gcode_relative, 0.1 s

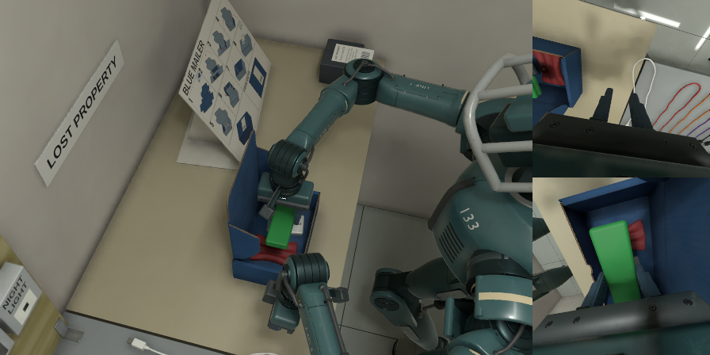R 460 -18 111, 1 -1 -100, 100 0 1, 49. L 416 225 138, 21 0 -98, 0 100 0, 30. Base. Camera 332 637 1150, 15 -58 -80, -97 -25 0

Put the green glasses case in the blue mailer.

T1 G91 G1 X0.1 Y-0.3 Z-16.0 A0.0 B0.0 C0.0 S44.9
